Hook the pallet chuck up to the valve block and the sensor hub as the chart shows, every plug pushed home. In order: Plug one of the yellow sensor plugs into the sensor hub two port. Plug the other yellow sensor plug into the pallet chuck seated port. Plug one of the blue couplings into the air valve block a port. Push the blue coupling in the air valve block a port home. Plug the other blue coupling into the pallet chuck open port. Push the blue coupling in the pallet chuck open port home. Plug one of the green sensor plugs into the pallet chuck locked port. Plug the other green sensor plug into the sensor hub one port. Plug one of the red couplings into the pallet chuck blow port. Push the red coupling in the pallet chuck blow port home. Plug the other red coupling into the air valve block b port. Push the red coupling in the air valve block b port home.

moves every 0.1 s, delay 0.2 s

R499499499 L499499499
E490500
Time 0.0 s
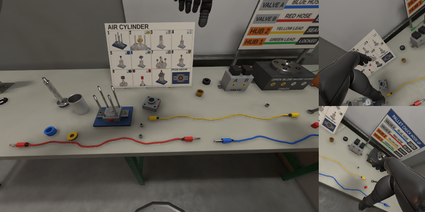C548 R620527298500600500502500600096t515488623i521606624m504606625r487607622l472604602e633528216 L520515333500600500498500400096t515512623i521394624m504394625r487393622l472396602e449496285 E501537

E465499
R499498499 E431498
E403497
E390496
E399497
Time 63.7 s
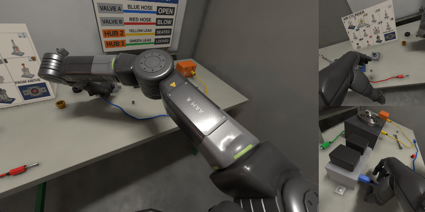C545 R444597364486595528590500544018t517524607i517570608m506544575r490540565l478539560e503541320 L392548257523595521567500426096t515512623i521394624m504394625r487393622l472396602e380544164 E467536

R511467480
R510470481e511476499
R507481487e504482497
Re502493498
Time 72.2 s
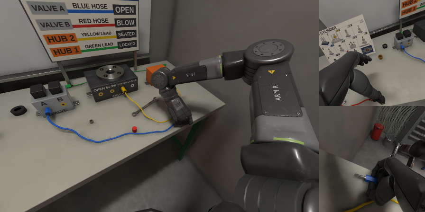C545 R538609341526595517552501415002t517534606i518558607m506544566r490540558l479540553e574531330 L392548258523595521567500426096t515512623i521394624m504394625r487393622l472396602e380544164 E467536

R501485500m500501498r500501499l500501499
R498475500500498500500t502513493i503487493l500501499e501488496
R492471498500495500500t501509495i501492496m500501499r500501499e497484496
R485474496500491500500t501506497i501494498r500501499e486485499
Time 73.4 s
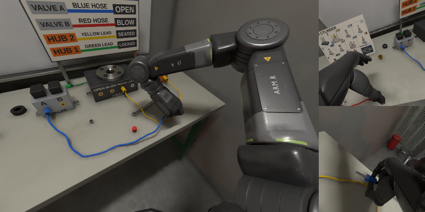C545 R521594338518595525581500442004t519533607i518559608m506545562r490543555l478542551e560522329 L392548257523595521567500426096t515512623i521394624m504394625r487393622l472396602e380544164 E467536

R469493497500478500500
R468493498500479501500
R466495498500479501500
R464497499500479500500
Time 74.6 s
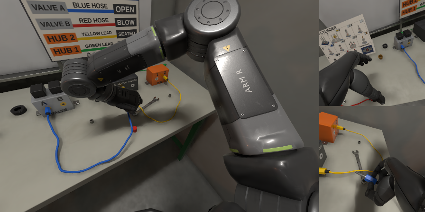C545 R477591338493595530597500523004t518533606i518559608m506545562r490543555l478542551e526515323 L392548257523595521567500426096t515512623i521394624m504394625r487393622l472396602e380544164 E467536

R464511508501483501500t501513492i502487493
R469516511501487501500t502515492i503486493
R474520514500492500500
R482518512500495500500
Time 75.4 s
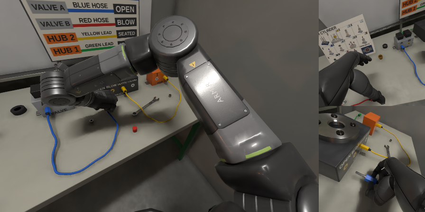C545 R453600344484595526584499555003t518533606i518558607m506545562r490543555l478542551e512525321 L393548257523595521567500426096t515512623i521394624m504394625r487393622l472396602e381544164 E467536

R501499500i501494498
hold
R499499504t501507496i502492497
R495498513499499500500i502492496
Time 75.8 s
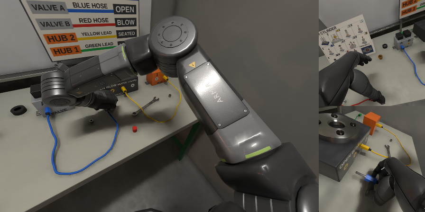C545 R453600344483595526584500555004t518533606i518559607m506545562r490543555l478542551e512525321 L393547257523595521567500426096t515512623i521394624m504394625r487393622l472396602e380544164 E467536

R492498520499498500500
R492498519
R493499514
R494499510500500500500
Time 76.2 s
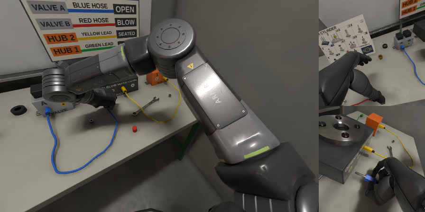C545 R451600349483595525583500556004t519533606i519559608m506545562r490543555l478542551e511527321 L393548257523595521567500426096t515512623i521394624m504394625r487393622l472396602e380544164 E467536

R495499510
R495498510
R495498509t501508495i501491495
Rt501510494i501489494
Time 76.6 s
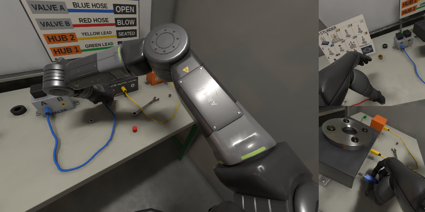C545 R449600353484596524583500556004t518533606i519559608m506545562r490543555l478542551e509529320 L393548257523595521567500426096t515512623i521394624m504394625r487393622l472396602e380544164 E467536

R499499503t502512493i502487493
Rt502514492i503486492
Rt503516491i503484491
Rt503517490i503482490
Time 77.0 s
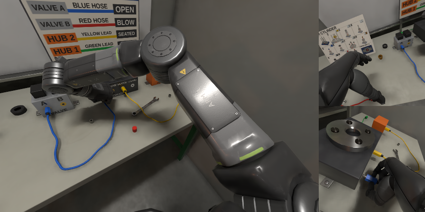C545 R447600355484596524583500556003t518534606i519559607m506545562r490543555l478542551e507530320 L392548257523595521567500426096t515512623i521394624m504394625r487393622l472396602e380544165 E467536

Rt503514493i503486492
Rt501506498i501494498
R501498501t500499500i501500500
R501499500t500499500i500501500
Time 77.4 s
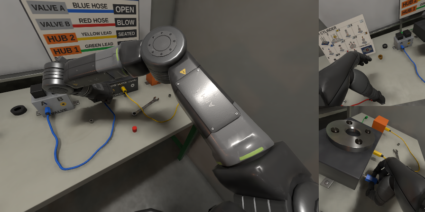C545 R447600355483596525583500556003t518534605i518559607m506545562r490543555l478542551e507530320 L392548258523595521567500426096t515512623i521394624m504394625r487393622l472396602e380544165 E467536

Rt500498500i500501499
R503499497t501497500i500501499
R505499494t500495501i499505500m500500501r500499501l500500501
R509498488501501500500t500495500i499506500m500499505r500498504l500499504
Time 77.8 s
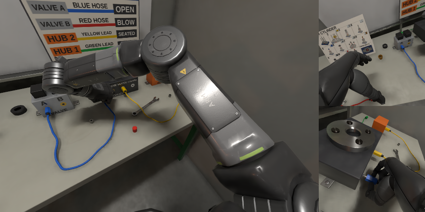C545 R447600355483595525583500556006t517532606i518561608m506545562r490543555l478542551e508530320 L392548257523595521567500426096t515512623i521394624m504394625r487393622l472396602e380544164 E467536

R512499484501502501500t499498500i499504500m500498507r500497505l500499503
R510499486501502501500i500501500m500498508r500499506l501498505
Rm500500506r500500503l500500503
Rm500501504r500500502l500500503
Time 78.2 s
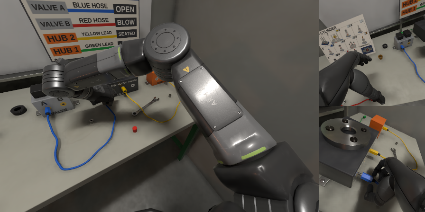C545 R450600351483595526583500555013t517527606i517567607m506544567r490541559l478541554e510528321 L393548257523595521567500426096t515512623i521394624m504394625r487393622l472396602e380544164 E467536

R501499500r500500502
Rm500500501
Rm500500501r500500502l501500501
Rr500500502
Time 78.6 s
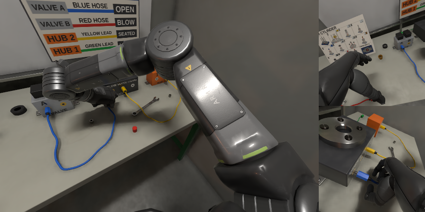C545 R451600350483595526584500554013t517527606i517567607m506544573r490541564l478540558e510527321 L393548257523595521567500426096t515512623i521394624m504394625r487393622l472396602e380544164 E467536

hold
R502499500l500499501
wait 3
Rt500505500i500495500
R501499500
R500499501t501504500i501495500
Ri501495500
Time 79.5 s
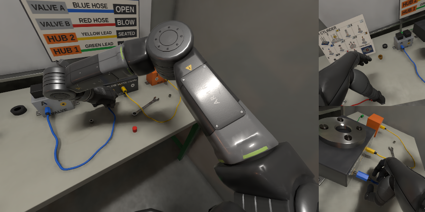C545 R451600350483595526584500554011t517528606i517565607m506544574r490541566l478539559e510527321 L393548257523595521567500426096t515512623i521394624m504394625r487393622l472396602e380544164 E467536

R500499501t500501500i500495500
R500499501t500502500i500495500
R500499502t500503500i501495500
R500499502t500504500i501495500
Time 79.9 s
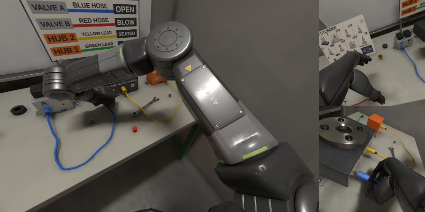C545 R451600350483595526584500554003t518533606i518559608m506544574r490541566l478539559e510527321 L393548257523595521567500426096t515512623i521394624m504394625r487393622l472396602e380544164 E467536

R499498504i500501500
R497498507t500501500
R495498510t501505496i501493496m500500499r500500499l501500499
R494498512t502510493i503486493m500500497r500500497l501500497
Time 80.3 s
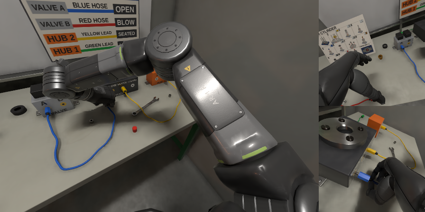C545 R450600351483595526584500554000t517535607i519556609m506544574r490541566l478539559e510528321 L393547257523595521567500426096t515512623i521394624m504394625r487393622l472396602e380544164 E467536

R492497515t503515491i504482490
R492498516m500500497r500500497l501500497
R494498511m500500497r500500497
Rm500500497l500500498
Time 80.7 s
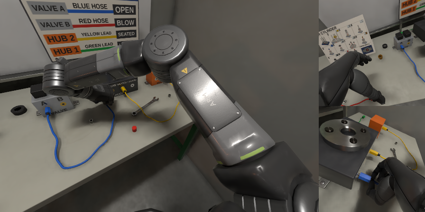C545 R448600354484595526584500554000t517536606i519554607m507544571r490540563l479539557e508530321 L392547258523595521567500426096t515512623i521394624m504394625r487393622l472396602e380544165 E467536

Rm500500497r500500497l500500498
Rt502515491m500500497l500500498
Rm500500497r500501497l500501498
Rt502513493i503487492m500500499r500500499l500500499
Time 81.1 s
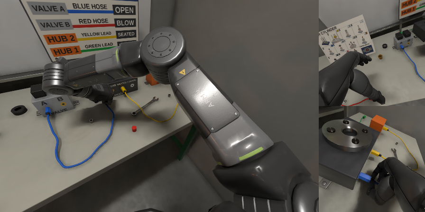C545 R447600355484595526584500554000t517537606i519554607m507544568r491540560l479539554e507530321 L392547258523595521567500426096t515512623i521394624m504394625r487393622l472396602e380544165 E467536

R497498508t501504498i501498497m500500502r500500502l500500502
R498498507t500494499i499511500m499500507r500499504l500499503
R499498505t500488502i498515501r499500507l500499506
R500497504t500489501i498515502m500500505
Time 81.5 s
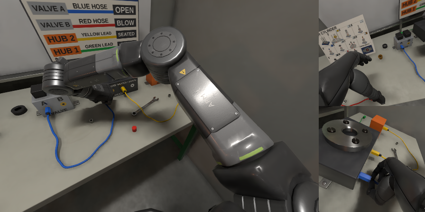C545 R447600355483595526584500555000t517537605i519556607m507544567r491540560l479539554e507530321 L392547258523595521567500426096t515512623i521394624m504394625r487393622l472396602e380544165 E467536

R503498503t500492501i498512501l500501503
R504495496t500497500i500503500m500500502l500501501
R505485493i500499500
R506474490i500497500
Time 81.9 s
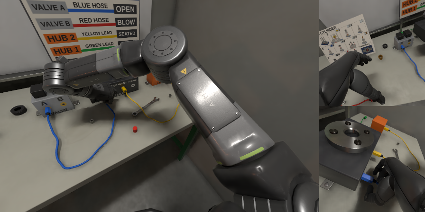C545 R448600355483595526584500554018t517525606i517572608m506544573r490540565l478539559e508529320 L393548258523595521567500426096t515512623i521394624m504394625r487393622l472396602e381544164 E467536

R509469487i500498500
R511466483
R513466481
R511472483e509478494
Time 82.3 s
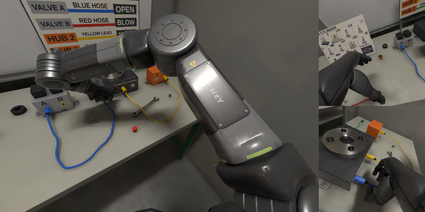C545 R450591351483595526584500555018t517524606i517570608m506544574r490540566l478539559e511524320 L393547257523595521567500426096t515512623i521394624m504394625r487393622l472396602e380544164 E467536

R507484490e504488496
Re501496498
hold
hold
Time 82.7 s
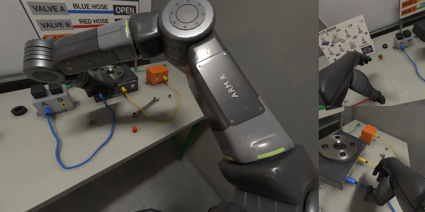C545 R453582346483595526584500555018t517524606i517570608m506544574r490540566l478539559e515517319 L392548258523595521567500426096t515512623i521394624m504394625r487393622l472396602e380544164 E467536

hold
hold
Lm500501500
Li498500500m500515500r500508501l500502501
Li496500500m500547485r500538496l502520507
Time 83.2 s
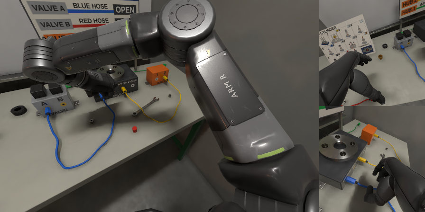C545 R453582346483595526584500554018t517524606i517570608m506544574r490540566l478539559e515517319 L392548257523595521567500426096t515512623i521394624m504394625r487393622l472396602e380544164 E467536

Li495500500m501554465r502562471l505551498
Lm502539454r502551450l507561471
Li498500500m502516466r503523453l505538452
Ll502512465
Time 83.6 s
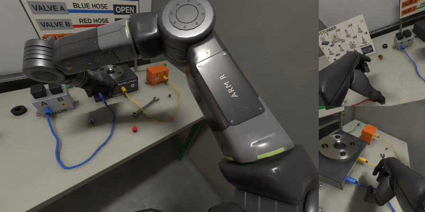C545 R453582346483595526584500554018t517524606i517570608m506544574r490540566l478539559e515517319 L392548257523595521567500426080t515512623i517394624m504441608r487437614l474423609e380544164 E467536

Ll500499484
Lm500500499r500500498
R509494498500499500500 Lt500495501i500505501r500500499l500499497
R522486495500496500500 Lt500489502i500511502
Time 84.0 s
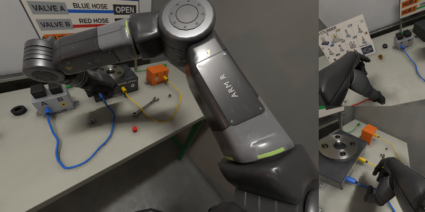C545 R453582346483595526584500554018t517524606i517570608m506544574r490540566l478539559e515517319 L392548257523595521567500426072t515512623i515395624m506457575r490460567l479462562e380544164 E467536

R536476493500493500500 Lt500488501i500512501
R544471491500492500500 Lt500489499i500513494
R548470491500491500500 Lt500490493i500511489
R548470490500491500500 Lt500489487i501511483
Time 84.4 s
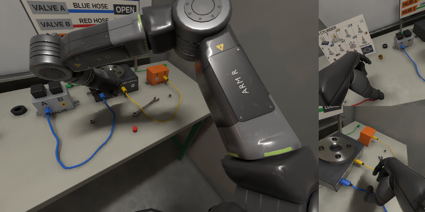C545 R460578345482595525581500558018t517524606i517570608m506544574r490540566l478539559e523512320 L393548257523595521567500426056t515502625i515405626m506457575r490460566l478461560e381544164 E467536

R548470490500491500500 Lt501490484i501510488
R548469490499491499500 Lt501490488i501511494
R548470490499491499500e558490491 Lt501489494i500503499
R548469490500491499500 Li500505500
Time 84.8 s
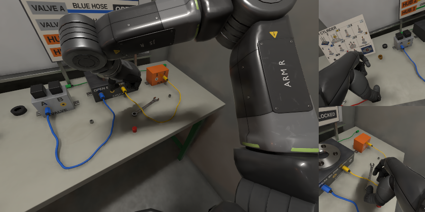C545 R477567341478595524573500568018t517524606i517570608m506544574r490540566l478539559e545505320 L392548257523595521567500426033t516487612i516422609m506457575r490460566l478461560e380544164 E467536

R545471491500491500500 Lt500497499i501506498m500500499r500500499
R540474492500492500500 Lt499503500i500502500m500500499
R530482494500494500500 Lt500500501i500500501m499500500
R516490497 Lt500498500i500499501m500500501
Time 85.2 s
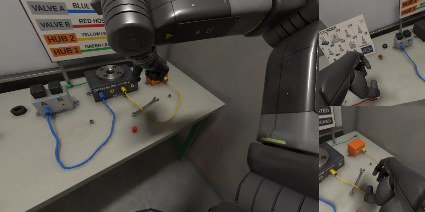C545 R495555337476595521565500576018t517524606i517570608m506544574r490540566l478539559e567503317 L392548257523595521567500426019t517477606i517430607m506457574r490460566l478461560e380544164 E467536

Lt500498499i500502499
R500499500 Lt501491497i502510496m501500498r500500498l501500498
Lt500499500i500499500m500500499r500500501l501500500
Lt500501501i499497501m500500501r500500501l500500501
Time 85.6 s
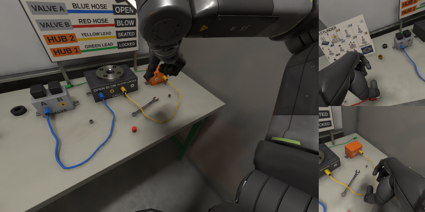C545 R502551336475595519560500580018t517524606i517570608m506544574r490540566l478539559e576505315 L392548258523595521567500426018t517476606i517431607m506457575r490460566l478461559e380544164 E467536

Li499495502m500500501
L502498500
L503497500
hold
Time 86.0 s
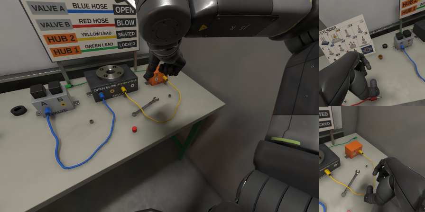C545 R502551335475595519560500580018t517524606i517570608m506544574r490540566l478539559e576505315 L392548258523595521567500426016t517475606i517431607m506457574r490460566l479461560e380544164 E467536

hold
L501499499
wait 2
B502500495
B506499486
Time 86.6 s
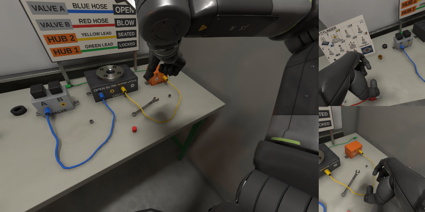C545 R502551336475595519560500580018t517524606i517570608m506544574r490540566l478539559e576505315 L393547257523595521567500426017t517475606i517431608m506457574r490460566l478461560e380544165 E467536

B511498474
B516498463
B520497452
B523496443
